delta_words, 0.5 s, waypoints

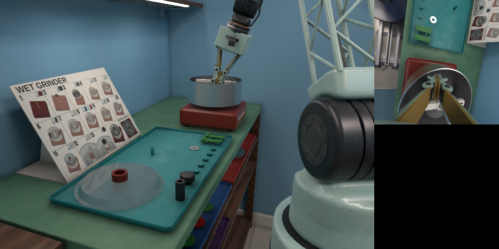R 117 232 1210, -31 94 12, -89 -33 32, 0. Base. Camera 408, 0 31 95, 100 0 0

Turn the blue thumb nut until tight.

R left 17 up 5 away 6 tipaway 0 open 1 B500500500
